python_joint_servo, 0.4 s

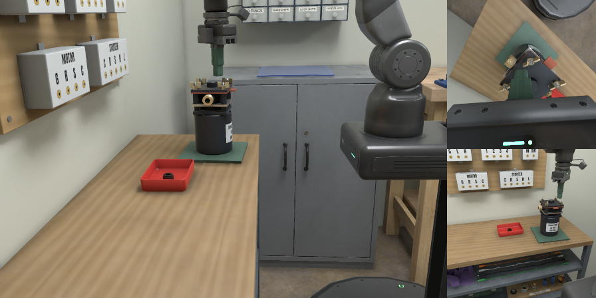R joints -2 27 89 0 64 -39, 517 -46 220, 0 0 -100, -66 75 0, 0. Torso joints 458. Camera 439 1137 370, 6 -95 -30, -100 -5 -3
arm.servo_j([-0.041, 0.473, 1.545, 0.001, 1.124, -0.676])
arm.gripper.move(0.000)
torso.move(0.458)

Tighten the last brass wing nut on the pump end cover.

arm.servo_j([-0.046, 0.450, 1.580, 0.001, 1.115, -0.898])
arm.gripper.move(0.044)
